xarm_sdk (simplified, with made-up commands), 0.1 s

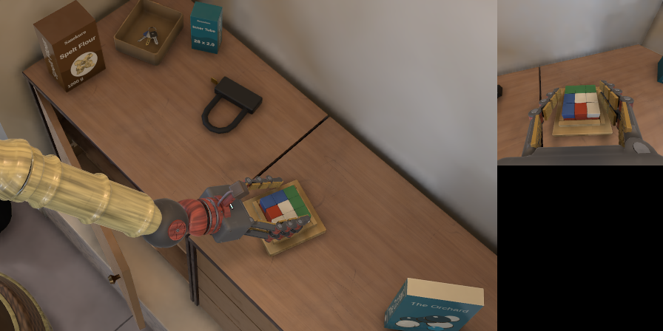R 814 -148 70, 87 6 -49, 7 -100 -1, 84. Base. Camera 471 -667 1305, 22 44 -87, 92 -38 4
arm.set_servo_cartesian([813.8, -147.9, 70.2, -179.3, -60.6, 3.3])
arm.set_gripper_position(542)
base.move(0.0, 0.0, 0.0)

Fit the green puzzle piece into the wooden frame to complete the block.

arm.set_servo_cartesian([802.9, -148.8, 99.7, -179.2, -60.7, 3.3])
arm.set_gripper_position(800)
base.move(-0.1, 0.1, 0.0)
